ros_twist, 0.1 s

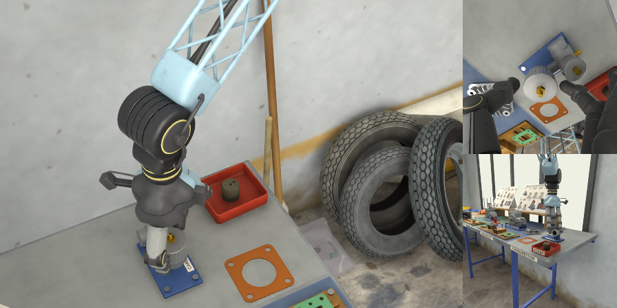R 771 -152 95, -1 0 -100, -42 -91 0, 67, tips 0 -46 175, 30 113 166, 0 45 178, -30 116 164. Camera 803 567 1045, -13 -68 -72, -98 19 -1

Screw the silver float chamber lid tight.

twist: {linear: {x: 0.000, y: 0.000, z: 0.000}, angular: {x: 0.00, y: 0.00, z: 0.00}}
gripper: {position: 0.069}
thumb: {thumb_x: 0.000, thumb_y: 0.000, thumb_z: 0.000}
index: {index_x: 0.000, index_y: 0.025, index_z: -0.024}
middle: {middle_x: 0.000, middle_y: 0.000, middle_z: 0.000}
ring: {ring_x: 0.000, ring_y: 0.008, ring_z: -0.011}
